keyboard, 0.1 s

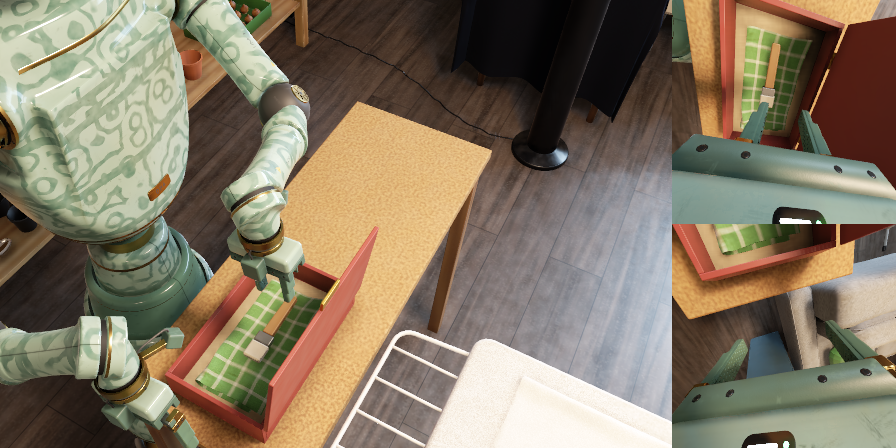R -258 943 378, 18 98 -11, 85 -21 -48, 110. L -97 901 599, 8 100 -5, 87 -10 -48, 43. Base. Camera 1067, 0 77 63, 100 -1 0

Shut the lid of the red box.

L> d4 r22 s6 l1 z3
